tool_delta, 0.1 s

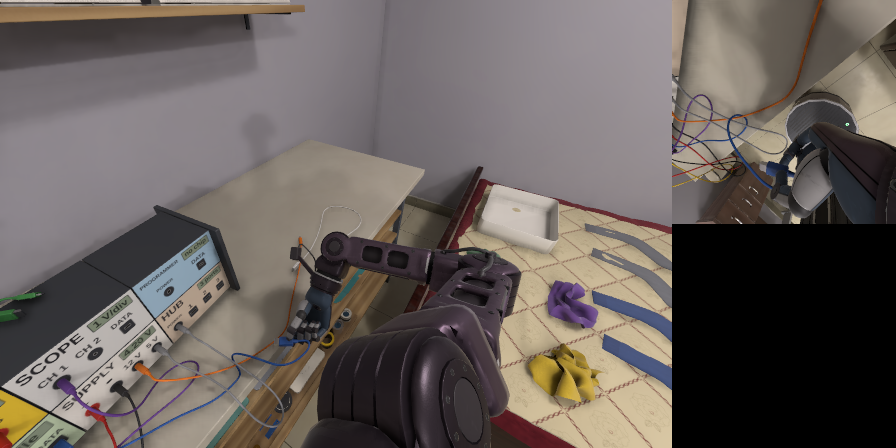R -89 490 250, -48 3 -88, -1 100 4, 0, tips 14 29 91, 16 46 93, 6 38 53, -9 36 47, -18 35 43. Base. Head -66 39. Camera 1374, 0 63 78, 100 0 0

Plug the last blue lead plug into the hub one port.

R509501502500502501500t504518489i504481485m500500500r500500500l501499501 B500500500
